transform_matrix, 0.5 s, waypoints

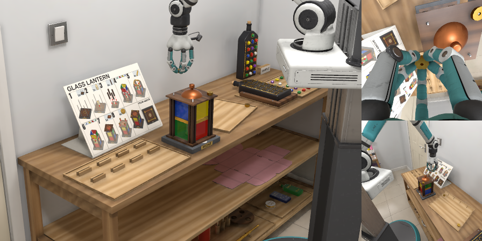R 528 -276 301, 0 0 -100, 27 96 0, 19, tips 0 -18 146, 17 -5 146, 11 14 146, -10 14 146, -16 -5 146. Base. Camera 449 1872 988, 3 -92 -39, -100 -4 1
matrix: -0.963 0.271 0.000 0.528 0.271 0.963 -0.003 -0.276 -0.001 -0.003 -1.000 0.301; gripper: 0.019; thumb: 0.000 -0.018 0.146; index: 0.017 -0.005 0.146; middle: 0.011 0.014 0.146; ring: -0.010 0.014 0.146; little: -0.016 -0.005 0.146
base: 0.000 0.000 0.000

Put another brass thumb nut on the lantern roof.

matrix: -0.857 -0.516 -0.003 0.542 -0.516 0.857 0.002 -0.237 0.002 0.003 -1.000 0.305; gripper: 0.004; thumb: 0.000 -0.012 0.143; index: 0.005 -0.002 0.140; middle: 0.005 0.005 0.140; ring: -0.005 0.005 0.141; little: -0.005 -0.001 0.139
